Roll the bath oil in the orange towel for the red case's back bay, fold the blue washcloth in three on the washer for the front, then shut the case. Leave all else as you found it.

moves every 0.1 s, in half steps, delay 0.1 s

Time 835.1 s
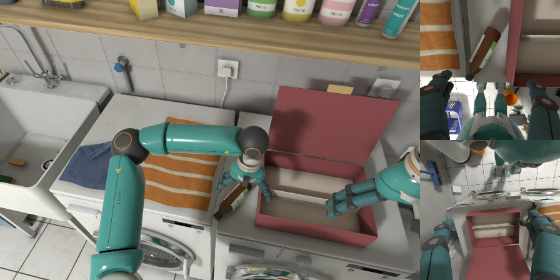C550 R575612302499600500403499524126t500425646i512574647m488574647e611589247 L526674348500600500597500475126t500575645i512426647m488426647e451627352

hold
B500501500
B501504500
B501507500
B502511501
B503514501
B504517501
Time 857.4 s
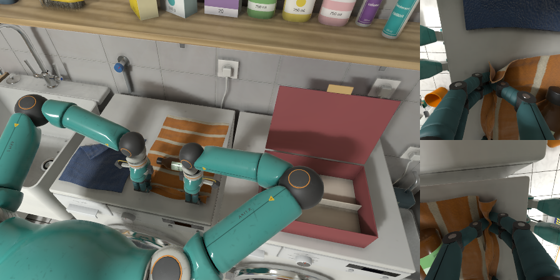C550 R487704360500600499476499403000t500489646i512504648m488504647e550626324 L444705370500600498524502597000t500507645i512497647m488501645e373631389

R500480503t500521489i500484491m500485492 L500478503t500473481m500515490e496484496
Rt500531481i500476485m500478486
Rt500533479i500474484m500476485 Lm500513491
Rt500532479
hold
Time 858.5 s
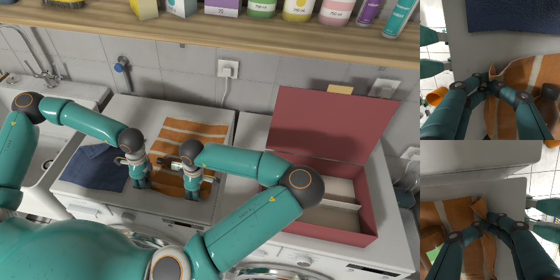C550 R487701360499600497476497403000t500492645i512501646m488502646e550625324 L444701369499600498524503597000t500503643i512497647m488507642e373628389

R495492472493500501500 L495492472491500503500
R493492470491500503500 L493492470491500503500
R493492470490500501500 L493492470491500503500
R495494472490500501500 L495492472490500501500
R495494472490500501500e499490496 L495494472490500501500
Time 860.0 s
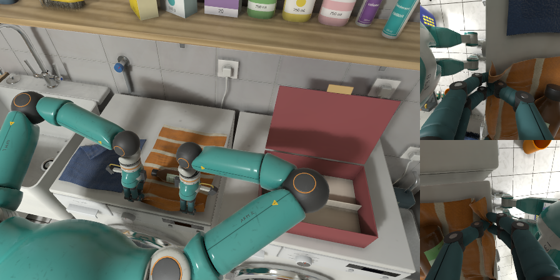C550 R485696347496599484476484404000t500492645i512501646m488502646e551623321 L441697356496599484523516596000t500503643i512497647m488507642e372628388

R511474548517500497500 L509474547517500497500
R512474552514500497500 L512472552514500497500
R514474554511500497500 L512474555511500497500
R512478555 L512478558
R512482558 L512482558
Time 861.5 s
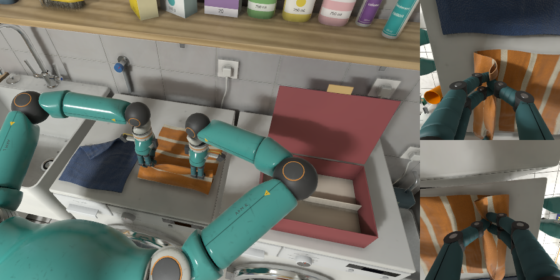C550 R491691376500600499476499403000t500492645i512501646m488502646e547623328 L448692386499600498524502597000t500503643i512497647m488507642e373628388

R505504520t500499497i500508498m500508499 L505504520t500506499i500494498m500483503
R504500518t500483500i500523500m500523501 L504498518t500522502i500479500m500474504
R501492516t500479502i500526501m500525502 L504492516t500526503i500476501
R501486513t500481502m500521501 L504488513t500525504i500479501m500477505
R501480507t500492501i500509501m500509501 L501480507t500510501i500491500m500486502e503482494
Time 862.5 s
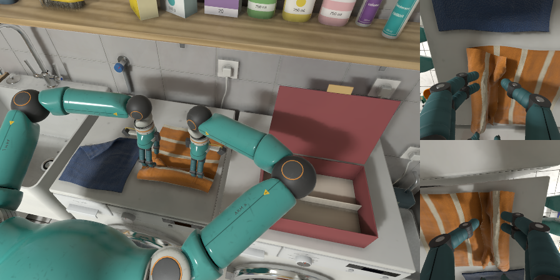C550 R491687379498600500476500403037t500472645i512527646m488527647e546622328 L451688389502600499524501597037t500528646i512473647m488474647e375625388

R465496430513500513500 L536498411507498482500e509486494
R464498429513500513500 L538500410506498480500
R465516436513500513500 L533518423506498483500
R471534450508500511500 L526534444504498487500
R485550473504500507500e506512494 L514550472
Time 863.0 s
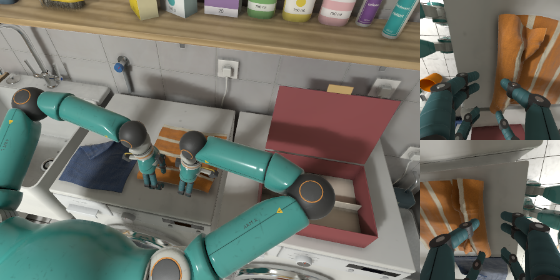C550 R482688362487598513476510404037t500473645i512527646m488527647e553622316 L460689367518598506521491597036t500527646i512474647m488474647e379622386

R496558496e503514509 L504560496
R500554503e503518514 L501556504499500499500
R501540504e500514514 L500540506
R503514511 L501514510
R505492520 L503490520
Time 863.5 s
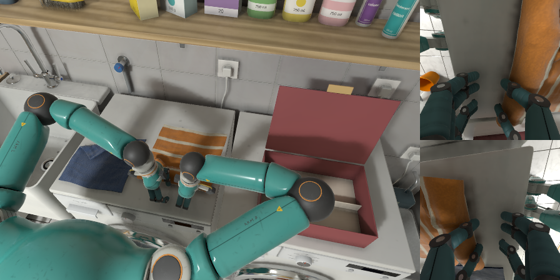C550 R480701360484598515475511404037t500473645i512527646m488527647e553626318 L462702364521598506520490597036t500527646i512474647m488474647e382628388

R507478530 L507476530
R508472537 L508472537
R510474541 L508474543
R511480545 L511478545
R509484547 L511484545
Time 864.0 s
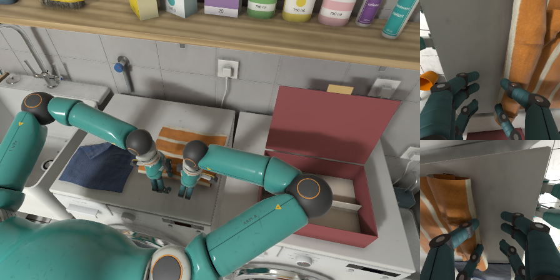C550 R482696368484598515475511404037t500473645i512527646m488527647e552625319 L464697372521598506520490597036t500527646i512474647m488474647e380628388

R511488548 L509490547
R512494550e487494518 L509496550
R512502550e487498521 L511502551
R512508550t500498501 L512508550t500502500
R512514550t500497501 L511512548
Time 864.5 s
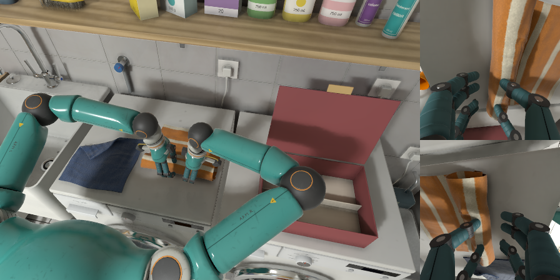C550 R485693381484598515475511404035t500474645i512527646m488527647e550625324 L467694385521598506520489597035t500526645i512474647m488474647e380629388

R511518545497500500500 L509514547499500501500t500501500
R510518541494500500500 L510516544494502503500
R510514533483498503500t500499501 L508510534484504504500
R508508523470494507500 L505502523472506505500
R505504520466492508500t500501500 L506500517465506507500t500499500
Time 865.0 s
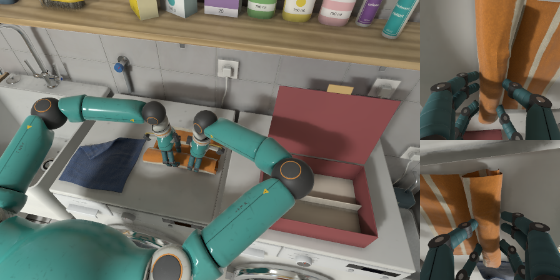C550 R487695393483598510476505403039t500471646i512527646m488527647e546627331 L469696397519598501522495597038t500529645i512474647m488474647e384634389

R504502518465494507500t500502500 L506498517466506508500t500498500
R503502517465494507500t500502500 L507498518467506507500
R504500518470494507500 L505498523472506505500
R507494530489498503500t500501500 L507494530489502503500
R508488540507502499500e483490511 L510488538507498499500
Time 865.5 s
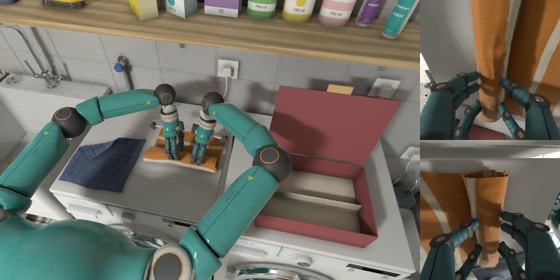C550 R489695397476595478483474405037t500473646i512527646m488527647e537632344 L471696402512594469527527593036t500527645i512474647m488474647e396642387

R510488544517502497500 L508488545518496496500
R511494545518502496500 L508492545518496496500
R510500541516504496500 L510498541516496496500
R507500530513504496500 L508498531511498497500
R504486516509502497500i500499501 L504484518510498499500
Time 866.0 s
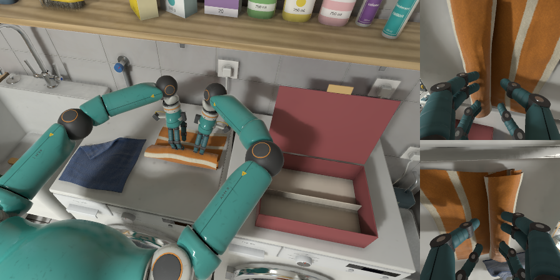C550 R491692409478597489480485403037t500473646i512527646m488527647e534631347 L473694413515597480525515596036t500527645i512474647m488474647e401641385

R501470501507500499500 L501468501507498499500
R495468477510502499500 L495468477510498499500
R489480452513502496500 L489480452513498499500
R486488438514502497500 L485488439514498497500
R482492425517504497500 L484492426517496494500e435460508
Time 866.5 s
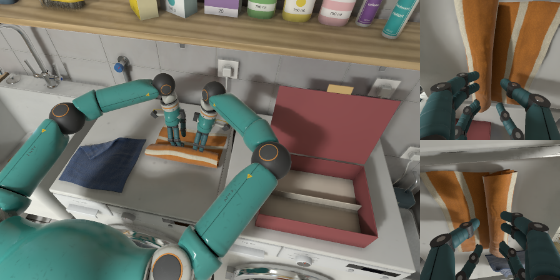C550 R491687406481598499479494402036t500473646i512526647m488527647e538627341 L473688410517598490524506597036t500527645i512474647m488474647e394635386

R480498414518504496500 L481498412520496495500
R481498421516504496500 L481502418516498496500
R485500442511502497500e520484458 L486502440510498499500
R493502470e510490476 L493502470
R499500490 L497500491500500500500
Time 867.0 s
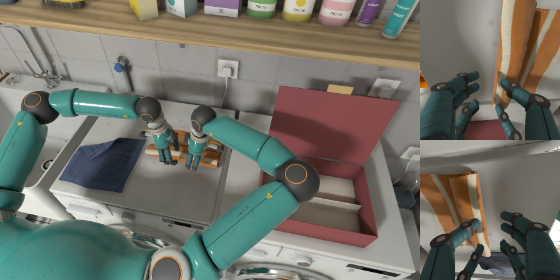C550 R486686387484598515475510404036t500473646i512526647m488527647e548622326 L468687391521598506520490597036t500527645i512474647m488474647e381626387

hold
R500500500500500500500 L500500500
hold
R500502500
R500514503 L501514501
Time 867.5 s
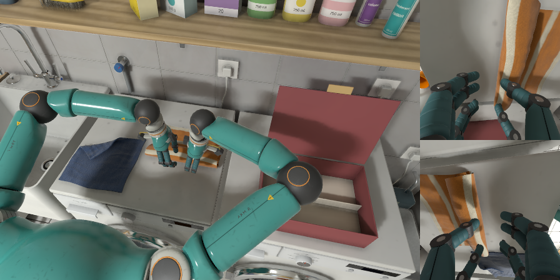C550 R486686386484598515475511404036t500473646i512526647m488527647e548622325 L468687390521598506520490597036t500527645i512474647m488474647e381626387

R500532503 L501532501
R500550503 L500550503
R500560503 L501560504
R500556503 L501556504
R503546503 L500546503
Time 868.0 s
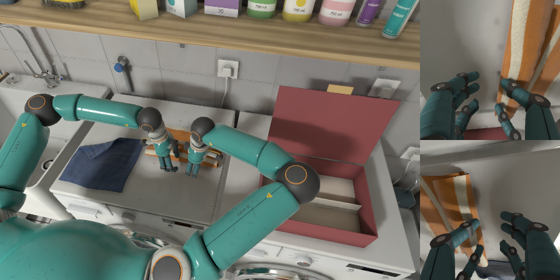C550 R486696386484598515475511404036t500473646i512526647m488527647e548626327 L468697390521598506520490597036t500527645i512474647m488474647e382630388

R503520509 L501520510
R503496517 L504496518t500501500
R507478530t500499500 L505480528t500502500
R510472538 L508472537t500503501
R510474544e486492517 L510472544
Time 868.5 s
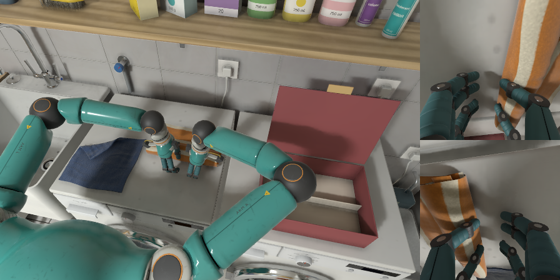C550 R487699390484598515475511404036t500474646i512526647m488527647e548628329 L469700394521598506520490597035t500526645i512474647m488474647e382633389

R509478547e483492520 L511478548
R512484550t500499500e481498524 L512484550
R514490551e481500524 L512490550
R512494552e480506528 L511496551
R512502552t500498500e479508530 L512502552t500502500
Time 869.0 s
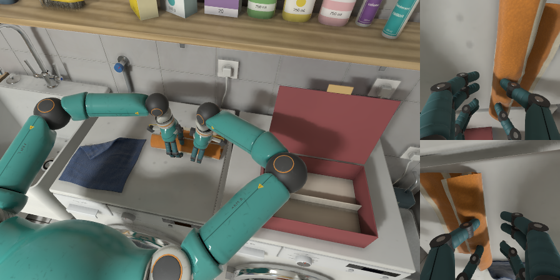C550 R490693403484598515475511404036t500474645i512526647m488527647e543626335 L472694407521598506520490597036t500527646i512474647m488474647e387633388

R512510552 L512508552t500502500
R514514551 L512512552
R512514547 L511510548
R511510543 L511504543t500499500
R510496541509502497500 L510492541510498499500
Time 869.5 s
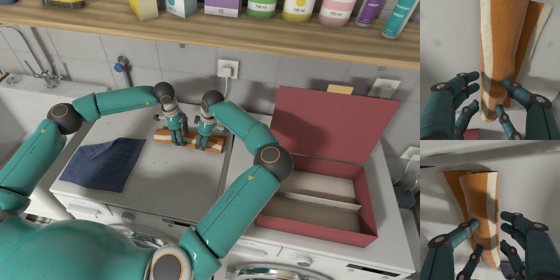C550 R493694417484598515475511404038t500472645i512526647m488527647e537629343 L475695421521598506521490597038t500529646i512474647m488474647e395638387

R510480541521504496500 L510480541521496496500t500498500
R508478534524504496500t500501500 L507478535524496493500
R507486527520504495500 L505484526520496495500
R504486518 L498482518
R500480508503500497500 L489476508503498503500
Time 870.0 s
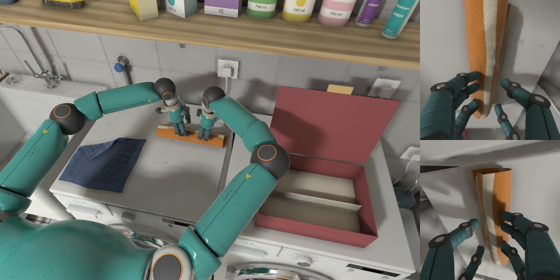C550 R495691427488595529473525407037t500472645i512526647m488527647e536629344 L477691431524595521517475595037t500527646i512473647m488474647e396636386

R486478491494500494500 L463476491497500506500
R468482476490500490500 L438478474493500507500
R452490463487500487500 L418484462493500507500
R442496456487500487500 L413492457493500507500
R444500454486498489500 L414498455493500507500e414476503
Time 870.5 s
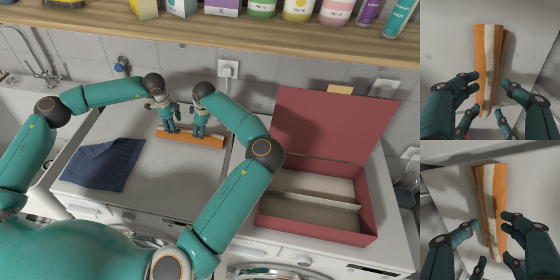C550 R490686424495597525475523406037t500472645i512526647m488527647e532625346 L465686428519596519518478596036t500527646i512474647m488474647e385630388

R452500460487498490500e467480515 L421498457491500506500
R463500471490500493500 L439498467493500504500
R476500481493500493500 L459498478496500504500
R487500490 L479500487
R496500496
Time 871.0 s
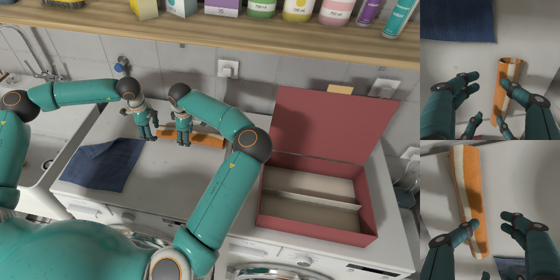C550 R478686414503599515477516404037t500472645i512526647m488527647e525621349 L446685418515598514518483597036t500527646i512474647m488474647e366626388

hold
hold
R500510500t500498500i500503499m500502500 L485500493499500501500
R500520500t500489500i500511499m500511500 L465502484497500503500
R499530499t500482500i500519500m500518500 L441502474497500503500
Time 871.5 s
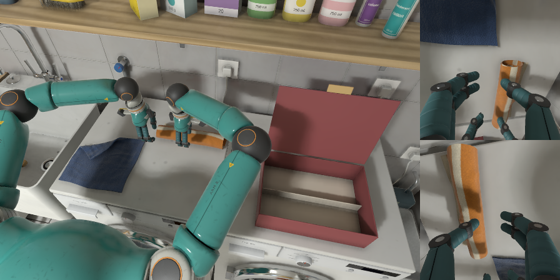C550 R478687413504599515477515404037t500472645i512526647m488527647e525621349 L444685416514598513519484597036t500527646i512474647m488474647e364626388

R499534499i500516500 L425502467496502504500
R500530497 L417502461494500506500
R500524500 L414502458494500506500
R501510510 L411502458494500506500e421494471
R505502520 L411502458493500504500e424492465
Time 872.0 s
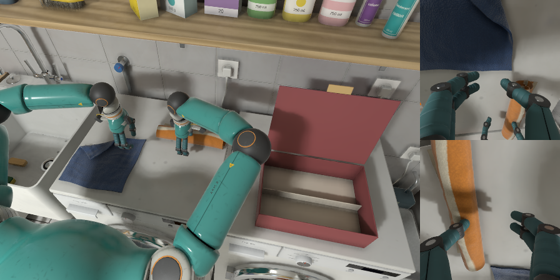C550 R478694413504599515477515404073t500455645i512544647m488544647e525624350 L424685407510599510519488597036t500527646i512474647m488474647e345625384

R510500533 L413502460493500504500
R511500540t500499501 L413502460493500507500
R511502545 L413504460493500507500
R511504545 L411502461494500506500
R512506544 L413502460494500506500
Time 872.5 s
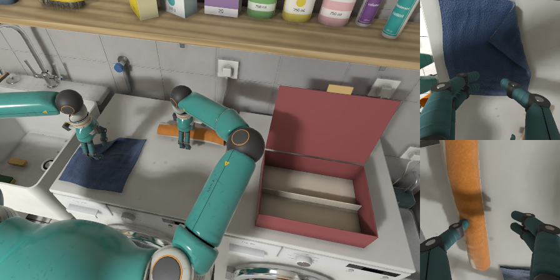C550 R480694422504599515478516404074t500454646i512545647m488544647e521626354 L400686396506600504520495598036t500527646i512474647m488474647e324624373

R512508544 L413502460494500506500
R510510544t500501500 L416502460494500506500
R510510544 L420502461494502506500
R510514541 L437502470494502506500
R510516538 L456500481
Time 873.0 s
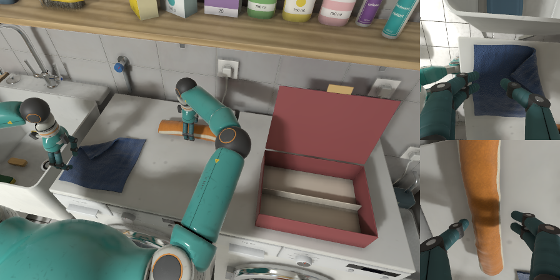C550 R482696434503599514477515404074t500453646i512545647m488544647e514632359 L376686385501600500520500598036t500527646i512474647m488474647e306627356

R508516534 L480500491
R507514527 L494500497
R504512518
R503510514
R503508511
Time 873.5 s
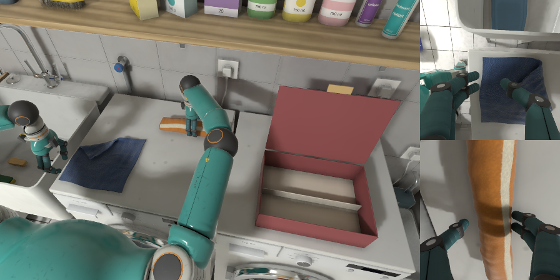C550 R484700442503599514477515404075t500454646i512545646m488545647e507637363 L370687382500600498521502598036t500527646i512474647m488474647e302628351

R501508510
R501504507503500500500
hold
hold
R500500500
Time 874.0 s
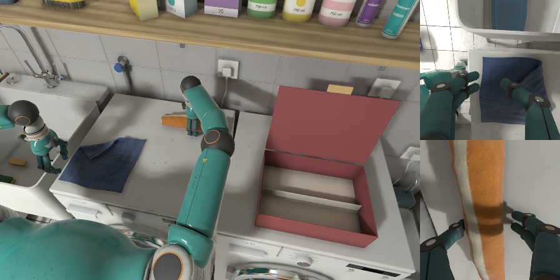C550 R485701444503599516478516404075t500453646i512545646m488545647e505639364 L370687382500600498521502598036t500527646i512474647m488474647e303628351

Rt500503500i500496500m500496500
R501502507504500499500t500511500i500488500m500488500
R503502511507500499500t500511500i500488500m500488500
R503502509t500511500i500488500m500488500
Rt500512500i500488500m500489500
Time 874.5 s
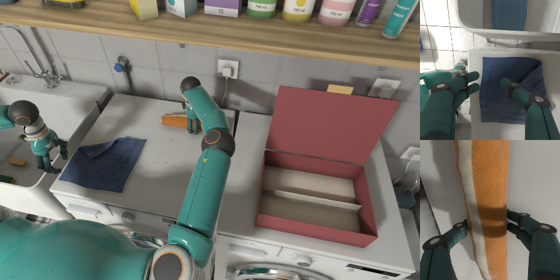C550 R485701446504598519478519404056t500463646i512535647m488535647e506639364 L370687382500600498521502598036t500527646i512474647m488474647e303628351

R500502500t500508498i500495499m500495499
Rt500522493i500485496m500484496
R500504500t500534487i500475492m500474492
Rt500536485i500472491m500472491
hold
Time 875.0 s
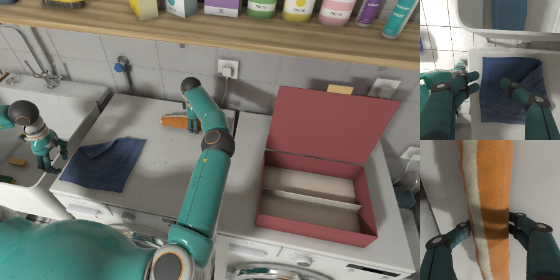C550 R485702446504598519478519404046t500468645i512530646m488531646e506640364 L370687382500600498521502598036t500527646i512474647m488474647e303628351

R499496499t500535486i500473492
R499480493
R500460486
R506438466
R513426442e558436462
R523428418499500501500e577432444
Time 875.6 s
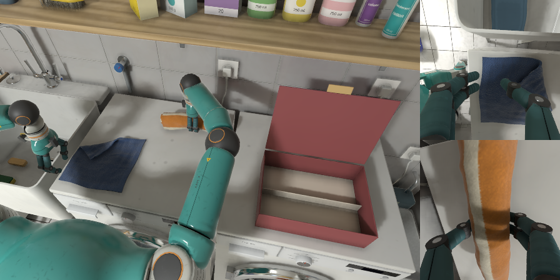C550 R486696442504598519478519404045t500468645i512530646m488531646e510634361 L370687382500600498521502598036t500527646i512474647m488474647e303628351

R532436401496498501500
R536440394
R533442394
R535440396496498501500
R541442396
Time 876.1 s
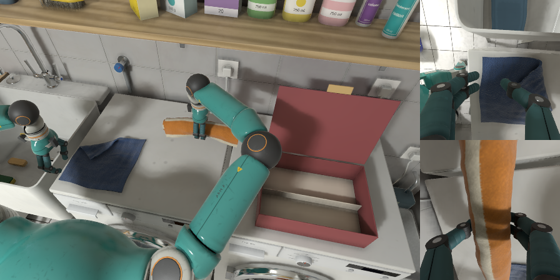C550 R494679416504598518478518404045t500468645i512530646m488531646e532620343 L370687382500600498521502598036t500527646i512474647m488474647e303628351

R556448403e560480413
R572456410497500500500e556490411 L500500500
R588466424494498500500e553504414
R602476439
R612484457
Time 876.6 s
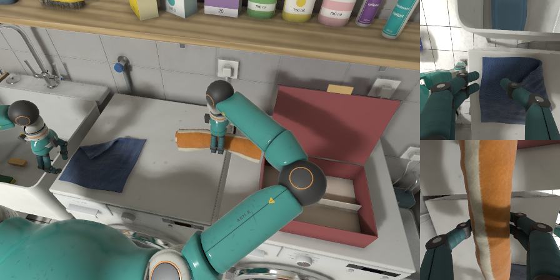C550 R511667391503599515480516403045t500468645i512530646m488531646e548617319 L370687382500600498521502598036t500527646i512474647m488474647e303628351

R619492467
R619496473
R619496473
R619496473
R620496474
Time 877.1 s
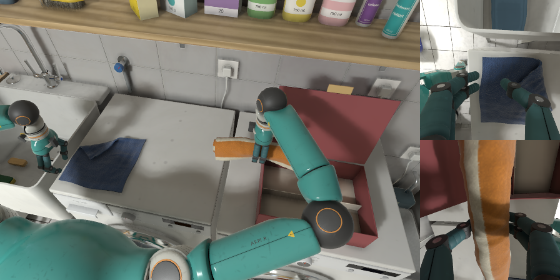C550 R543665381503599514480515403045t500468645i512530646m488531646e557624302 L370687382500600498521502598036t500527646i512474647m488474647e303628351

R619496473
R619496473499500499500
R615496474e500500489
R606496477
R581494482
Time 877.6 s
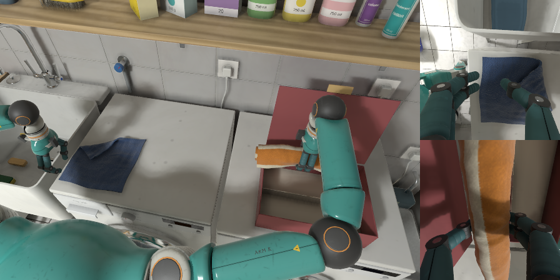C550 R579665373502599514480514403045t500468645i512530646m488531646e559626295 L370687382500600498521502598036t500527646i512474647m488474647e303628351

R552496488
R526494495
hold
hold
hold
